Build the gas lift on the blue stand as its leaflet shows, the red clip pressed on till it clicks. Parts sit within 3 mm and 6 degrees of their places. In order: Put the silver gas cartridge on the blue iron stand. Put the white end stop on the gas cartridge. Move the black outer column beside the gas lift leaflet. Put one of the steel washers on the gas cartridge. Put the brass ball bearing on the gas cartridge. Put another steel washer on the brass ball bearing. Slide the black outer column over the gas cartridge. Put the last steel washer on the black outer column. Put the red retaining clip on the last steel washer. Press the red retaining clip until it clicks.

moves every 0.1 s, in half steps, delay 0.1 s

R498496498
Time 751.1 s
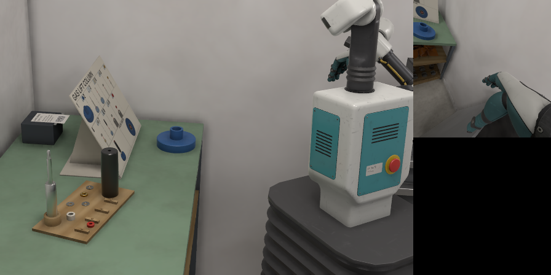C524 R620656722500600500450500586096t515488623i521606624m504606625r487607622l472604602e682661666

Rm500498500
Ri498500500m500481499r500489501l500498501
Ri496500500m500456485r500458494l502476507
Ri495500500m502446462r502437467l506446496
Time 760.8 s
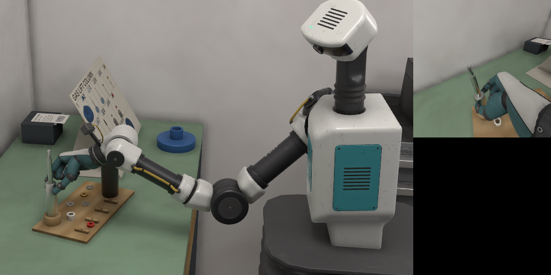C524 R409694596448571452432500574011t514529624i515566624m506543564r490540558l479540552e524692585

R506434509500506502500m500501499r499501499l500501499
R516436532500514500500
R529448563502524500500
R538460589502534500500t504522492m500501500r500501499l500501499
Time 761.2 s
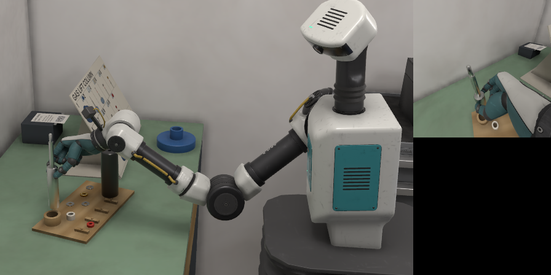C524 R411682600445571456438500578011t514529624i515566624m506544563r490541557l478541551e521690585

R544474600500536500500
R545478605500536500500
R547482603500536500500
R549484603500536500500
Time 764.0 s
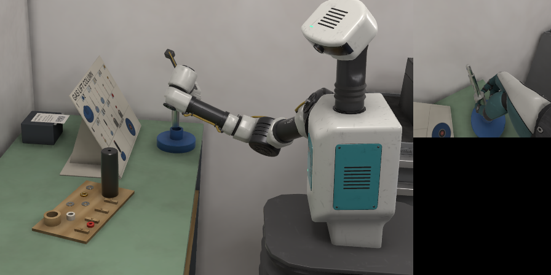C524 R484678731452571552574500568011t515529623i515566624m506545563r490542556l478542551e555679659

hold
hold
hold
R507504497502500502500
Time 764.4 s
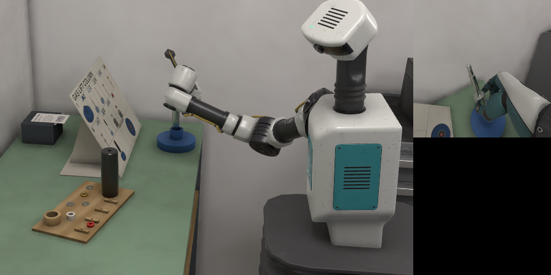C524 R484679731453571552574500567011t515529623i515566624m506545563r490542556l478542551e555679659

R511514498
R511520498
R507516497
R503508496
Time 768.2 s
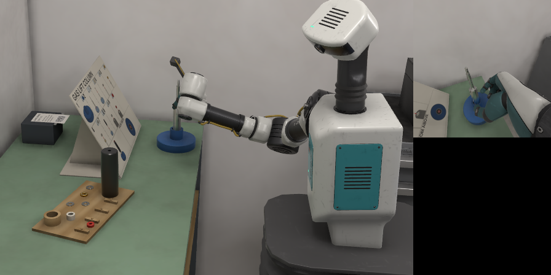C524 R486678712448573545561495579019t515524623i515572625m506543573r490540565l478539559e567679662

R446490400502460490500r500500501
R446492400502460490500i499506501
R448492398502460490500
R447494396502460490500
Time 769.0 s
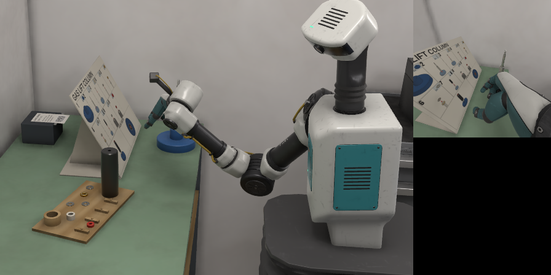C524 R464676671442580516510487599024t515519624i515574626m506543574r490540566l478539559e547698634

R445496394502460490500
R445498396502460492500
R445498396500460492500
R443500397500462490500
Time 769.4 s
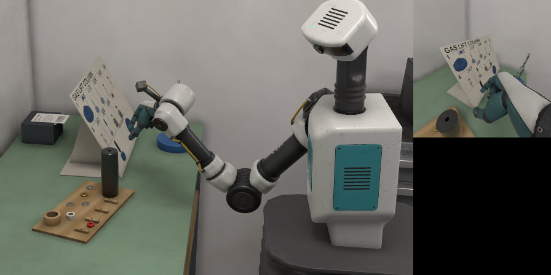C524 R453677650445583502482486597024t515519624i515574626m506543574r490540566l478539559e536700614

R443502397502462490500
R441510397502462490500
R442516399502462490500
R441528403500462490500
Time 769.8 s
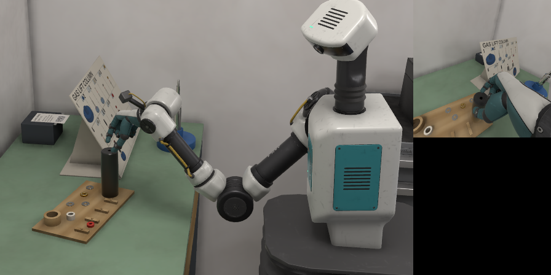C524 R443678632452587490460488591024t515519624i515574626m506543574r490540566l478539559e529698597

R442544409500464490500
R444560420498464489500
R448576433498464491500
R453584448495466493500
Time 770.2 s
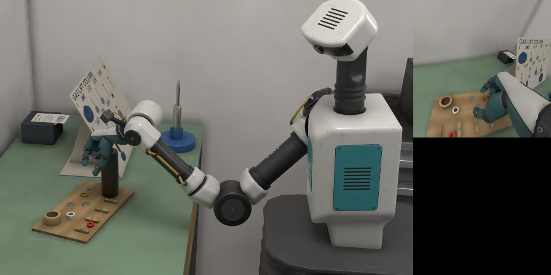C524 R430689612464591478435493575024t515519624i515574626m506543574r490540566l478539559e526695587

R462588466493470495500
R471576480493476495500
R482558488493482497500
R489532492496490499500
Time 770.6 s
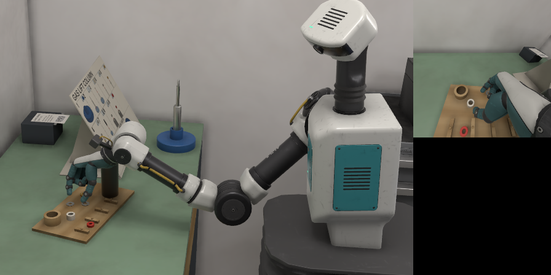C524 R422706605474591468421499561024t515519624i515574626m506543574r490540566l478539559e526695588

R497514495498496500500
hold
hold
hold
R502496500
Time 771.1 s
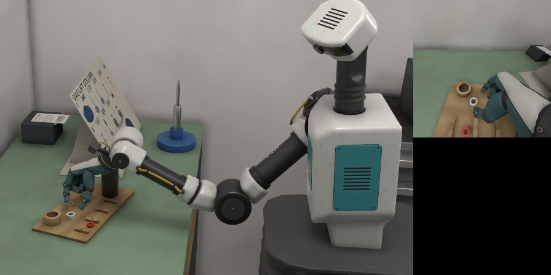C524 R421709604475591466419500559024t515519624i515574626m506543574r490540566l478539559e526695590

hold
R502496500
hold
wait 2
R499508496
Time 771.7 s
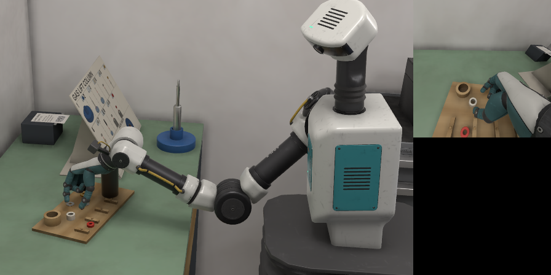C524 R421709605475591466419500559024t515519624i515574626m506543574r490540566l478539559e526695590

R498520491t500501500i500499500
R496528487500498500500t500506499i500494499m500500499r500500499l501500499
R496526487t500504500i500496500m500500501r500500501l501500500
R494522489t500504499i500496499m500501500r500500499
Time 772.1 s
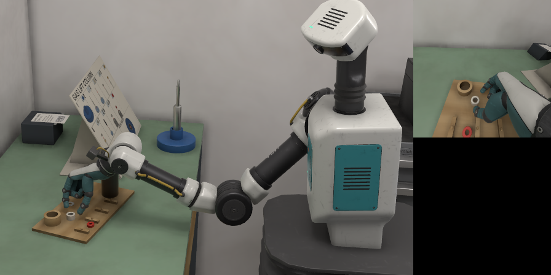C524 R421713603476591465419500558020t515523624i515571625m506543573r490540565l479539559e527696589

R496518489t500498500i500501500m500500501r500500501
R497510493t500503500i500496500m500500499r500500499
R501502496t501507499i501492499m500500497r500500497l500500497
Rm500500497
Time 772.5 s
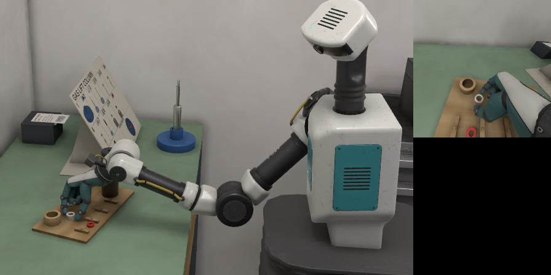C524 R420717602475591465419500558017t515525624i515569625m506543573r490540565l479539559e527696588

Rt500502501i500497501m500500502r500500501l500500501
Rt499496501i499503501
Rt499500500i500499499m500500501l500500501
Rt500508498i501492497m500500497r500500497l500500498
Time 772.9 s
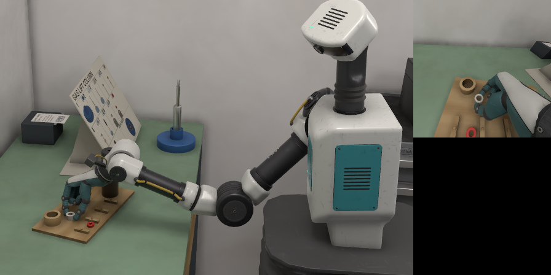C524 R420717602475591465419500558011t516528624i516564625m507543574r490540565l479539559e527696588

Ri501492499r500500497l501500497
Rt500506499i500495499m500500497r500500497
Rt500502500i500498500m500500497r500500497l501501498
Rm500500497r500501498l500501498
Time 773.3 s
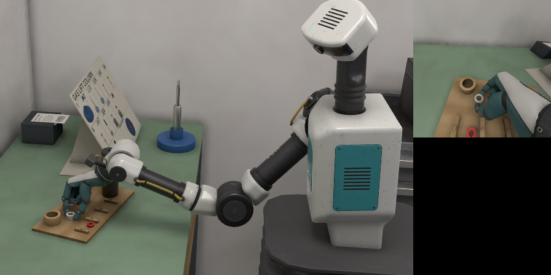C524 R420717602476591465419500558008t516529624i516562625m507543570r490540562l479539556e527696588

hold
Ri500497499
R502488498
R502470500
R502444509
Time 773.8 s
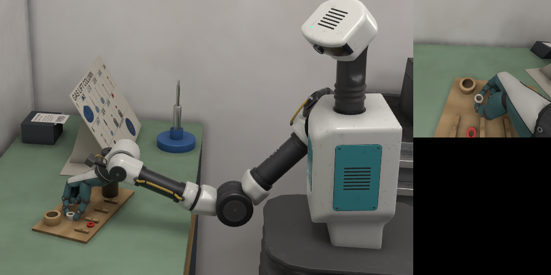C524 R420717602476591465419500558009t516529624i515562625m507543568r490541561l479540555e527696588

R506426524502498500500
R510414541502498498500
R514408554502498498500
R518406565502496498500
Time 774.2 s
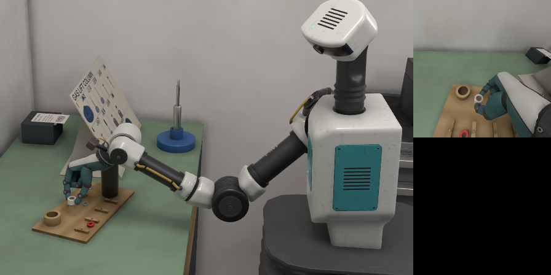C524 R420704606476591466418500557009t516529624i515562625m507543568r490541561l479540555e524693592

R523410572
R527416579
R533424584500498500500
R540434587
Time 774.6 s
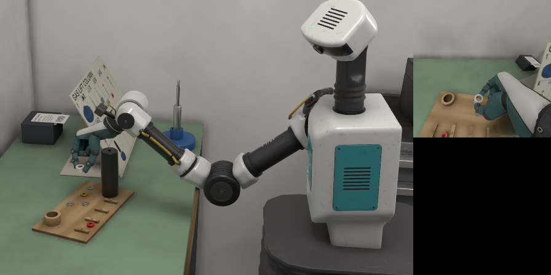C524 R424687620477591466417500556009t516529624i515562625m507543568r490541561l479540555e520689604

R546444590498498500500t499504499
R549450593
R551458595
R553464596498500498500
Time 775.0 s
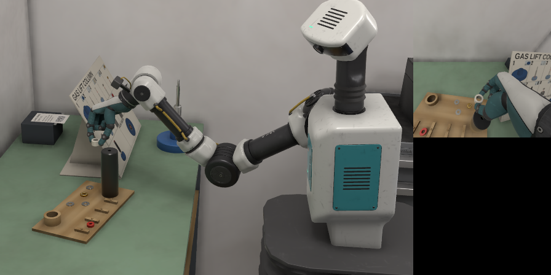C524 R433676639477591465417500555009t515529624i515562625m507543568r490541561l479540555e523684624

R554466598
R555468596
R554468598498500500500
R552470598
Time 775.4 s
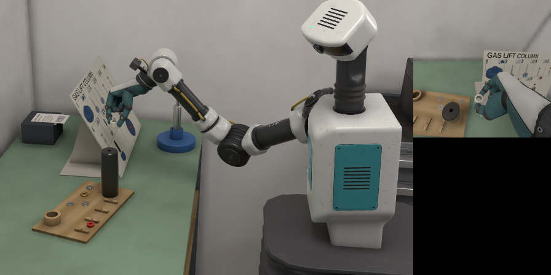C524 R442671656479591465417502555009t514529624i515562625m507543568r490541561l479540555e533678645

R552470600498500498500t501503500
R552470598
R552468598
R552470598
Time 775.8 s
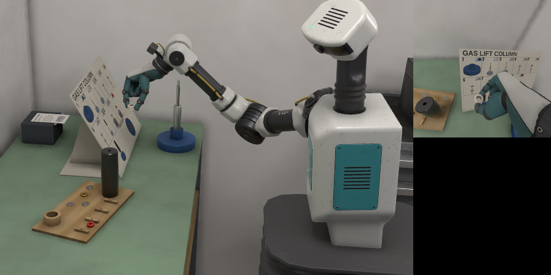C524 R453665678480591463416503555009t515529624i515562625m507543568r490541561l479540555e546668661

R552470598500500498500
R554472598500502498500
R555472596
R557474595t501505499i501496499
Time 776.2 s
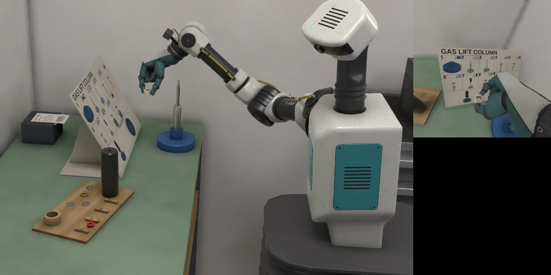C524 R463660699481591463417504555009t515529624i515562625m507543568r490541561l479540555e554657669

R559472595500502502500t501506499i501495499r499501499
R561476593i501494499m500501498l500501499
R565478594502502502500t501507498i501493498r500501498l500501498
R564484588503504505500t501508498i501492498m500500497r500501498
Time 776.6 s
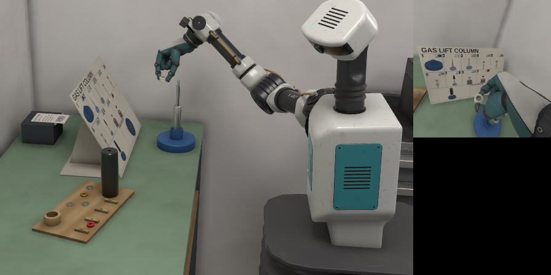C524 R475655718479591463417504556008t515530624i516562625m507544567r490541560l479540554e555648672

R560490579503504505500m500500497r500501497l500500498
R553498561504504503500
R539500540504502503500r500501498l500501499
R524502521
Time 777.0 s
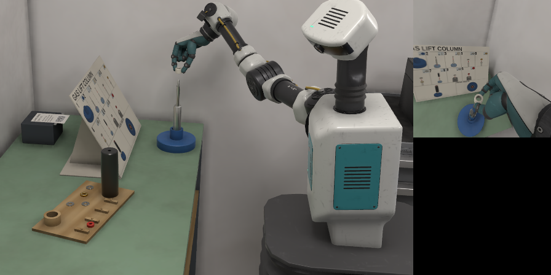C524 R486653735476590464418501558008t515530624i516562625m507544564r490542557l478541552e550639671

R511498504t500505499i500495499
R505498495t500503499i500497499m500500502r500499502l501499501
Rm500500503r500499503l501499502
Rm500500503l501499502
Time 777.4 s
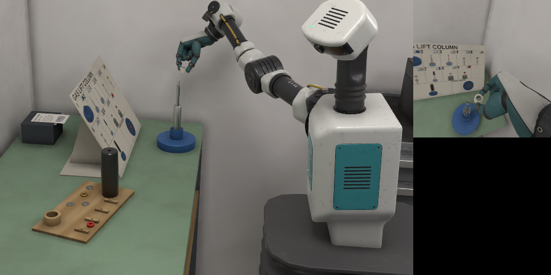C524 R489654739475590466419500558009t515530624i515562625m507544564r490543557l478542552e549635671

Rm500500502r500499502l500499502
hold
R500500488
R494506476498500502500
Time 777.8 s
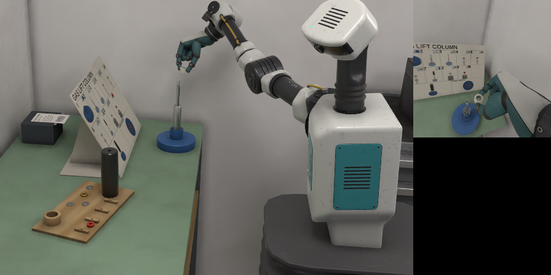C524 R489654739475591466419500558009t515529624i515562625m507544567r490541560l478540554e549635671

R488514469
R486518465495500503500
R490520469
R498524481
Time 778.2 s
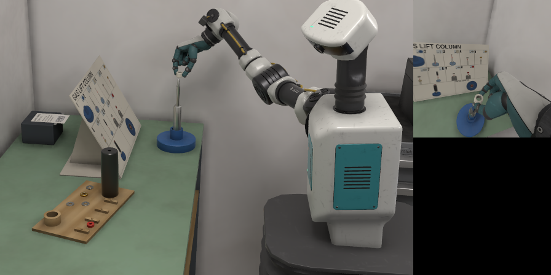C524 R486658734474590464419500558009t515529624i515562625m507544567r490541560l478540554e556643673

R502526490
R503528494
R503528494
R503528494
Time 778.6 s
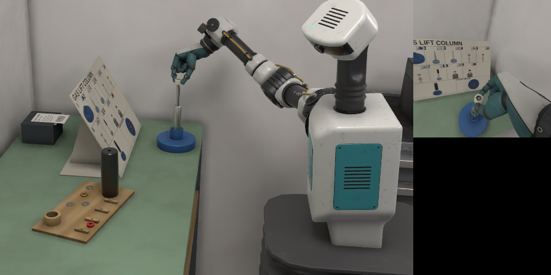C524 R485664733474589463419500558009t515529624i515562625m507544567r490541560l478540554e563645674

R505530497
R505540497
R505548497
R503552494
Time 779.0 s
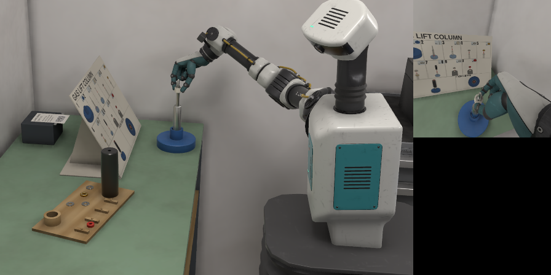C524 R485671733474589463419500558009t515529624i515562625m507544567r490541560l478540554e567647675

R503548494
R503540494
R505526495
R505512495
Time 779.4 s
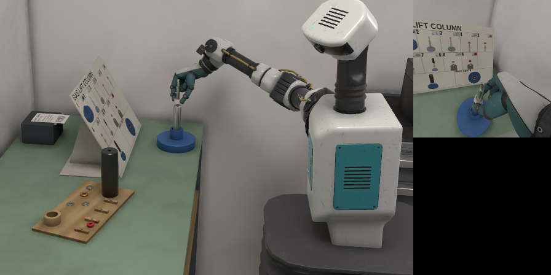C524 R485681733474589463419500558009t515529624i515562625m507544567r490541560l478540554e569648675

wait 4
Rt500502500i500498500
Rt500501500i500500501
Rt500498500i500502500
Rt500496500i500504500
